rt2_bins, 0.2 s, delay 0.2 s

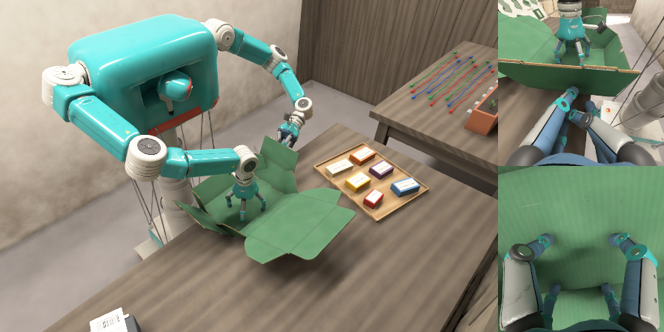R 422 37 795, 1 0 -100, 79 61 1, 99, tips 0 -57 123, 56 0 123, 0 56 124, -56 0 123. L 352 257 868, 17 -90 -39, -65 -40 64, 0, tips 0 -21 112, 15 0 130, 0 -25 131, -18 0 131. Base. Camera 993 -466 1676, -55 50 -67, 68 73 -2

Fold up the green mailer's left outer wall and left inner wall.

0 128 128 128 128 128 128 53 128 129 128 127 128 128 128 128 127 128 128 128 135 106 130 143 129 121 255 128 128 128 130 128 129 128 128 128 128 128 128 128 128 128
